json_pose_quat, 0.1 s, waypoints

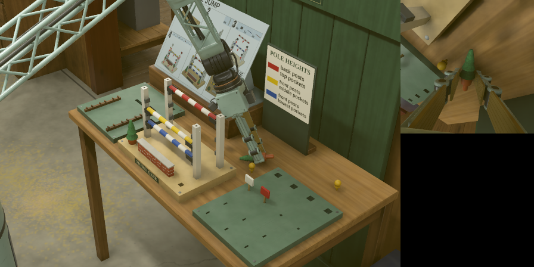R 965 -8 815, 18 -43 -88, 74 66 -17, 37. Camera -106 -1128 1938, 50 66 -56, 80 -60 -1
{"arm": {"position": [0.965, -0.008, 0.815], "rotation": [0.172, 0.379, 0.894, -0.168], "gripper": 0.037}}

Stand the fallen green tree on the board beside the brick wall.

{"arm": {"position": [0.965, -0.009, 0.825], "rotation": [0.172, 0.379, 0.894, -0.167], "gripper": 0.027}}
